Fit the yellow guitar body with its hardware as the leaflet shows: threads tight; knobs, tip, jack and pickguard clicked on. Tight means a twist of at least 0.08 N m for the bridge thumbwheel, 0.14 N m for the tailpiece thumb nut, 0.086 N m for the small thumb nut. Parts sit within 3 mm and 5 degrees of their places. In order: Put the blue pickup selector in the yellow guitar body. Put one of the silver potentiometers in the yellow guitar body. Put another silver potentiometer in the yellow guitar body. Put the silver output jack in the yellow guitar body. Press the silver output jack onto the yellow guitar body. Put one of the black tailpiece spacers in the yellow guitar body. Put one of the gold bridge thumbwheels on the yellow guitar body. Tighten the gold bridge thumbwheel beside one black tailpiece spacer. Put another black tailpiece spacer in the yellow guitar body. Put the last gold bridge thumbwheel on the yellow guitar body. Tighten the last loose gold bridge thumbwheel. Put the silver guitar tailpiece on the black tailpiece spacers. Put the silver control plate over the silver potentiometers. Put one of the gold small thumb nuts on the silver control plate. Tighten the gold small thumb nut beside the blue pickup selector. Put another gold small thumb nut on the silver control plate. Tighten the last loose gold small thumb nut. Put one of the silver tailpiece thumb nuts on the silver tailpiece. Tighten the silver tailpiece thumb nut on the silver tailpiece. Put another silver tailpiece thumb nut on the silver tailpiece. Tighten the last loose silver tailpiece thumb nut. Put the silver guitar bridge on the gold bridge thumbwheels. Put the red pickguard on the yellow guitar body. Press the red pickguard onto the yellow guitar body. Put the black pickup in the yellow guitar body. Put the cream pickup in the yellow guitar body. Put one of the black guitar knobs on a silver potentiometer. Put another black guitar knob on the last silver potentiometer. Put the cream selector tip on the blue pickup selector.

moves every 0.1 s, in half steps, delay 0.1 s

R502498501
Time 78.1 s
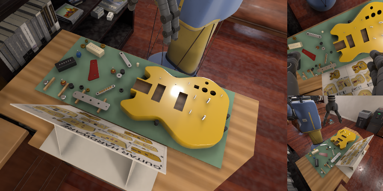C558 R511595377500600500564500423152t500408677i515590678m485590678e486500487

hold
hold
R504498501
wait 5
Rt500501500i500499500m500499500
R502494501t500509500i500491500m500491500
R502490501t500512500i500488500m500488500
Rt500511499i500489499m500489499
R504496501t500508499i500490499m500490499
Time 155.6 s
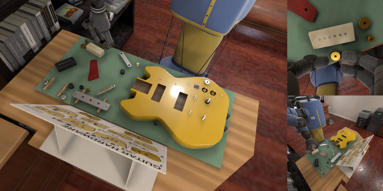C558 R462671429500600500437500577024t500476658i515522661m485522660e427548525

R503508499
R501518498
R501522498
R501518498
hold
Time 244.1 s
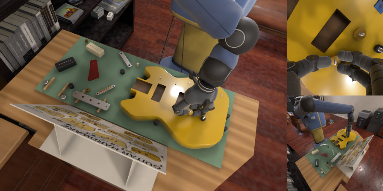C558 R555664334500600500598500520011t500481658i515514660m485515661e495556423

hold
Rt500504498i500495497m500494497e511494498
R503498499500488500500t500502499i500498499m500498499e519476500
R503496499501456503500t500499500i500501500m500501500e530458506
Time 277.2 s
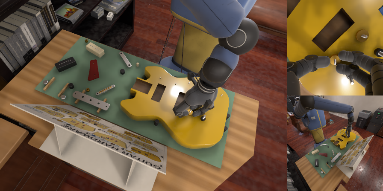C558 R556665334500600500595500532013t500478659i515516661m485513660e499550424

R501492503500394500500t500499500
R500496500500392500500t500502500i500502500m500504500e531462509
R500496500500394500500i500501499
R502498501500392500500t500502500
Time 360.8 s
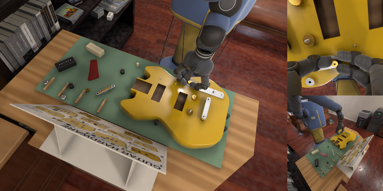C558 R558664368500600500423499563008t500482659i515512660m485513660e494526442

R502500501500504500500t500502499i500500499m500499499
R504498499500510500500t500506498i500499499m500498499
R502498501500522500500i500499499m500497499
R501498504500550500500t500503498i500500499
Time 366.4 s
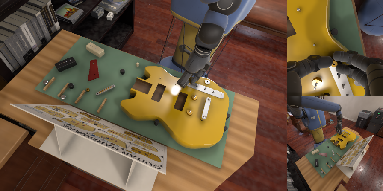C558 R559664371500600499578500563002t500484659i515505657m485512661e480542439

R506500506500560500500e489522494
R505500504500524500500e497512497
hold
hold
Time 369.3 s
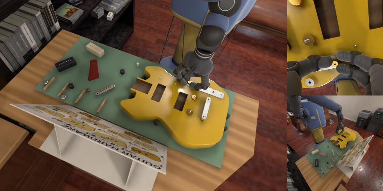C558 R558664368500600500423500563007t500483659i515511660m485513661e493527442

R504498501500514500500t500504498i500500499m500498499
R503498503500528500500t500506497i500499498m500495498
R501498504500556500500t500504498i500501499m500496499
R500498506500584500500e474530495
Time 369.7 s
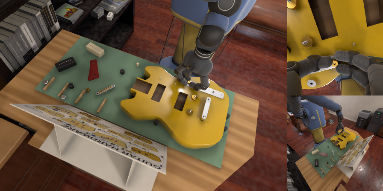C558 R558664368500600500430500571004t500484659i515508659m485513660e491528442

R500500506500598500500t500504498i500500499m500495498
R499498508500602500500t500505497i500499499
R501498509500602500500t500506496i500498499m500495497e475534493
R502500507500596500500t500507496m500494497e481528493
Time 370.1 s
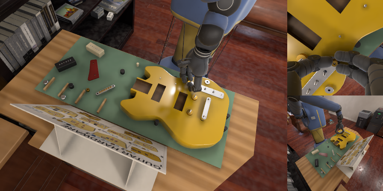C558 R558664369500600500479500598004t500483659i515508658m485512660e485535441

R502498505500560500500
R502498505500524500500t500508496i500498500m500493497
hold
hold
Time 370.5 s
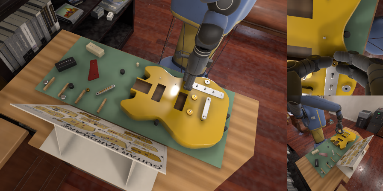C558 R558664370500600499534500594003t500483659i515506658m485512660e483538440

R501500503t500510495i500497499m500491496
R500500500t500515491i500494496m500488493
R500498500501500503500t500516490i500494496m500486492
R499500502501504503500t500517490i500494497m500484492
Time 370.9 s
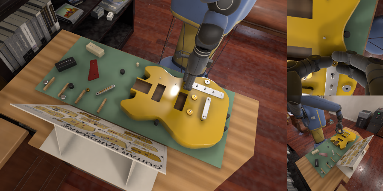C558 R558664370500600500534500594000t500484659i515501655m485513661e483538440

R501500504500516500500
R501500504500530500500m500483491
R500500506500538500500
R502500507499540502500
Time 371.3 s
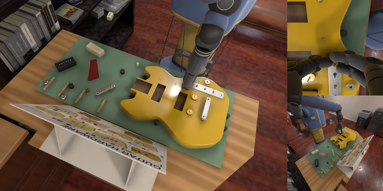C558 R558664370500600500549500587000t500485659i515499655m485513661e483539440

R502500507499540502500
R502500505500540500500
R502502505500540500500e493514495
R502502505500540500500
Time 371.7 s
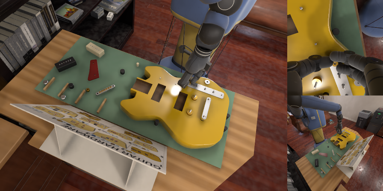C558 R558664370500600500570500572000t500485660i515499655m485513661e481542439

R504502506500540500500
R504502506500540500500
R504502506500540500500
R504502506502536501500
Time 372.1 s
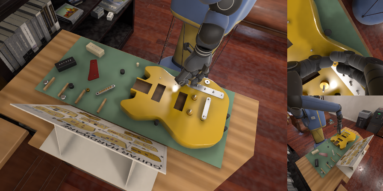C558 R559664370500600500589500545000t500485660i515499655m485513661e479545438

R502502505501522503500
R502502505499508502500
hold
hold
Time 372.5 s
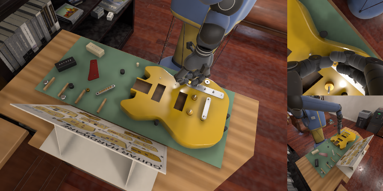C558 R559664370500600499595501532000t500485660i515499655m485513661e479547438

R503500503502498501500t500512492i500498499m500486493
R503500503502496501500t500504498i500499500m500495498
Rt500499500i500501500m500501500
R503500503500494500500t500498500i500502500m500502500
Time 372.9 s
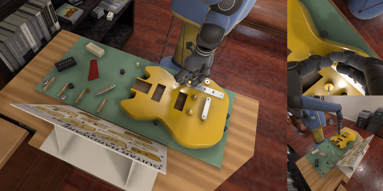C558 R559664370500600500595500533000t500485660i515499655m485513661e479547438

R503500503500488500500t500496500i500504500m500504500e504494501
R501498503500476500500t500496500i500505500m500505500
R500496500502452501500t500495499i500513502m500505499
R499496497502428501500t500499499i500513504m500501499
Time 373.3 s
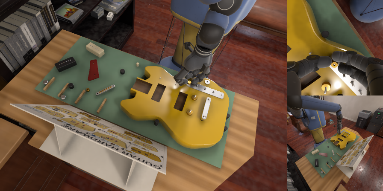C558 R559664371500600500590500545008t500481660i515504655m485518661e480545438

R499498496500416500500i500511504
R499500497500414500500t500502500e513476507
R499500497500416500500t500501500
R499500496500420500500i500502501
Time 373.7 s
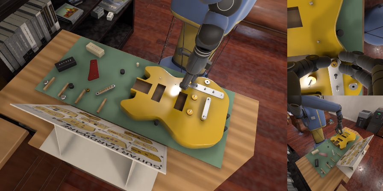C558 R558664370500600501548499588014t500480659i515516659m485518660e482541439

R501500496500450500500
R503498499
hold
hold
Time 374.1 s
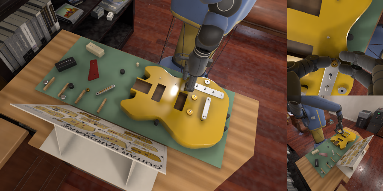C558 R558664370500600501520499598015t500481659i515517660m485518660e484538440

Rt500505500i500496500m500496500
R504498501498502499500i500495500m500495500
Rt500502500i500495500m500495500
Rt500499499i500495500m500495500
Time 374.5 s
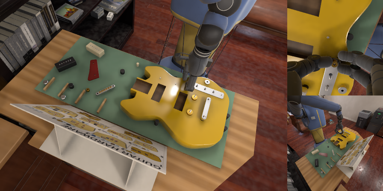C558 R558664370500600500521500598008t500483659i515514660m485515660e484538440

R504498501500502500500i500495500m500499500
Ri500495500
R502498501500502500500t500503498i500499499m500497498
R502498501500502500500t500509496i500496497m500492496
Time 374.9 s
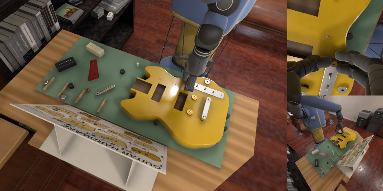C558 R558664370500600500522500598006t500482659i515508660m485513661e483538440

R504498501500502500500t500514492i500492494m500488493
R504498501500504500500t500515492i500491495m500486493
R503498503500518500500t500515492m500484492e498504499
R505498504500532500500t500515491i500496498
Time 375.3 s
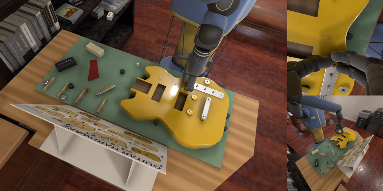C558 R558664370500600500525500597000t500484658i515501655m485514661e483538440

R505500504499538502500t500515491i500498500m500483491
R505500504500538500500
R505500504500524500500
R503500503500510500500
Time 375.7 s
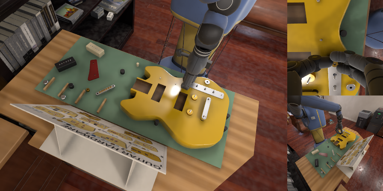C558 R558664370500600500549500587000t500485659i515499655m485514661e482540440

hold
hold
R505500504500514500500
R505500504500528500500
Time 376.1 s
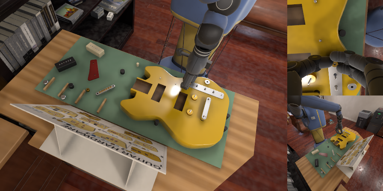C558 R558664370500600500551500586000t500485659i515499655m485514661e482540440

R505500504499534502500
R505500504499532502500
R505500504500520500500e499506496
R503500503500508500500
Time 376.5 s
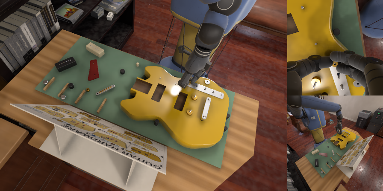C558 R558664370500600499569501572000t500485659i515499655m485513661e481543439

hold
hold
R503500503502516501500
R505500504502532501500
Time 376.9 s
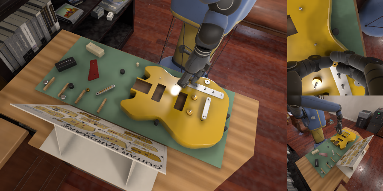C558 R558664370500600499571500571000t500485659i515499655m485513661e481542439

R504500506500540500500
R504502506500538500500
R504502508500524500500
hold
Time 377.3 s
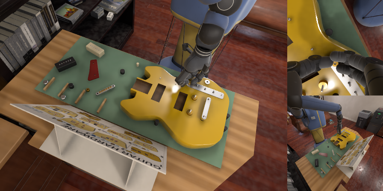C558 R559664370500600500587500550000t500485659i515499655m485513661e480545438

Rm500483490
R502500505
R502500505502502501500
R502500505502514501500
R503500503500524500500
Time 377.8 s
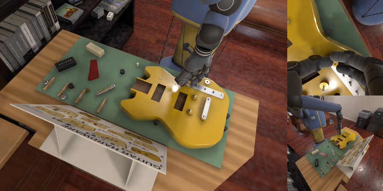C558 R559664370500600500587500549000t500485659i515499655m485513661e479545438

R503500503499520502500
hold
Rt500516491i500497499m500480489
hold
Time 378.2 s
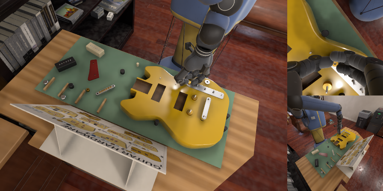C558 R559664370500600500592500538000t500485659i515499655m485513661e479546438

R502498501500500500500
hold
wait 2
R502498501500500500500
hold
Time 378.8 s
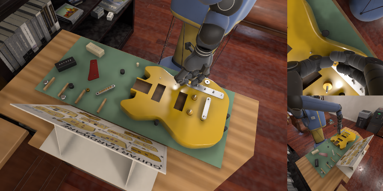C558 R559664370500600500592500538000t500486659i515499656m485514662e479546438

Ri500496498m500479488
hold
Rt500515491
R504500501t500507496i500498499m500490495
Rt500499500i500501500m500499500e508488501
R505500504t500498500i500502500m500502500e514478503
Rt500497500i500503500m500503500e516476503
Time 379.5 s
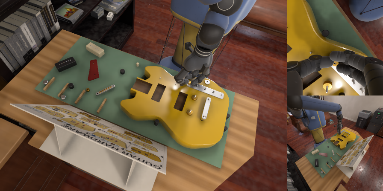C558 R559664370500600500592500539000t500485660i515499656m485514662e480545438

Rt500497500i500505500m500505500
R502498501t500493500i500515502m500509499
R501496498t500493500i500515503m500508499
R503492499t500497499i500512503m500504498
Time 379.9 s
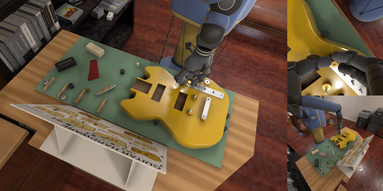C558 R559664371500600500592500538009t500480660i515506656m485519662e481542439

R502486501500502500500t500502499i500507502m500498499
R502482501
R489478500499498502500i500502501m500497500
R469476498499490502500
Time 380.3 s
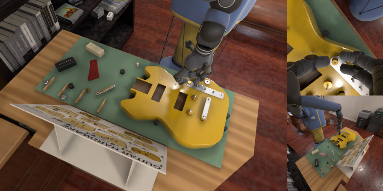C558 R559662371500600500593500538018t500479659i515518659m485521660e481541440

R438480495500484500500e472484532
R407488493503476499500e458488542
R386492492502472501500e452492547
R380496492500470500500e449496548
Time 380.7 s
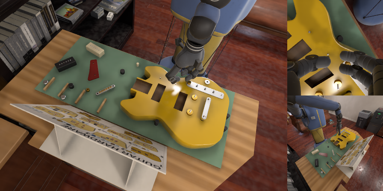C558 R546658370500600500588500548017t500479659i515519660m485520660e476537446

R378498491499470502500e454496547
R380500492499468502500e459498543
R378498491499468502500e454512539
R380496492499470502500
